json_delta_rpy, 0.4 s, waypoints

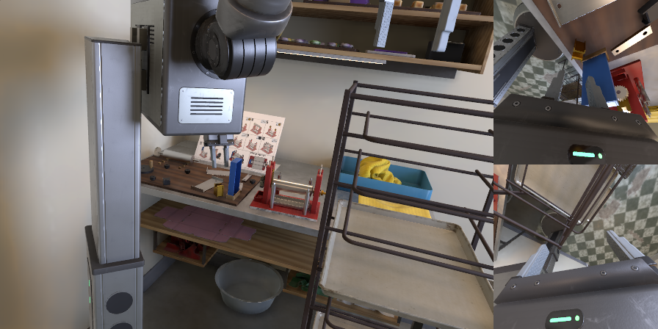R 299 -414 1451, 0 0 -100, 0 -100 0, 110. L 330 363 962, 0 -34 -94, 100 1 0, 41. Base. Camera -225 -862 1423, 46 83 -32, 89 -45 10

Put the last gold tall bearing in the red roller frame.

{"right": {"position": {"x": 0.9, "y": -0.5, "z": -0.4}}, "left": {"position": {"x": -0.2, "y": -0.9, "z": -81.2}, "rotation": {"roll": 0.4, "pitch": -0.4, "yaw": 0.3}}, "base": {"forward": 0.0, "left": 0.1, "turn_left": 0.0}}
